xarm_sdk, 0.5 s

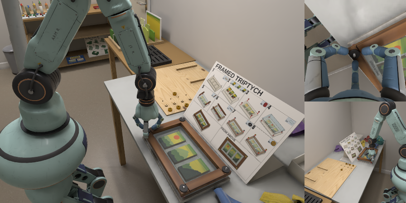R 313 -120 856, 0 0 -100, 49 -87 0, 35, tips 0 -26 132, 22 13 133, -22 13 132. Base. Camera 63 -712 1478, 34 73 -59, 91 -42 -1
arm.set_servo_cartesian([313.2, -119.8, 856.4, 179.8, -0.1, 29.6])
arm.set_gripper_position(212)
arm.move_thumb(0.0, -26.1, 132.2)
arm.move_index(21.8, 12.8, 132.7)
arm.move_middle(-22.3, 12.8, 132.4)
base.move(0.0, 0.0, 0.0)

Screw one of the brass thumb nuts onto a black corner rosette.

arm.set_servo_cartesian([313.1, -119.7, 875.5, 179.8, -0.1, 29.6])
arm.set_gripper_position(214)
arm.move_thumb(0.0, -25.8, 132.9)
arm.move_index(22.1, 13.1, 132.9)
arm.move_middle(-22.7, 13.0, 132.7)
base.move(0.1, 0.0, 0.0)
